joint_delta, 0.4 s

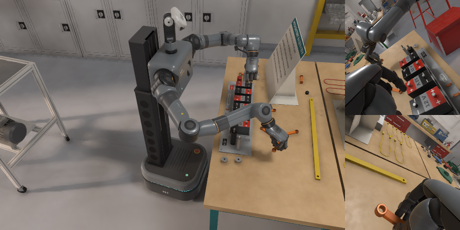R joints 56 57 -57 97 42 -75 72, 686 -227 98, 1 0 -100, 95 -31 1, 9, tips 17 33 123, 24 58 125, 6 58 124, -13 41 57. L joints 38 65 -18 131 96 -79 -9, 461 120 202, -1 -1 -100, -29 96 0, 37, tips 17 -9 124, 27 -83 125, 6 -44 75, -13 -40 66. Torso joints 580. Base. Camera 624 -1269 1229, -31 66 -68, 93 37 -7

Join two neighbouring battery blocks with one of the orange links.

R475565540732541445486491t502515495i499490497m500492496r500500500 L500500500500500500500499t500500500i500500500m500500500r500500500 B500500500
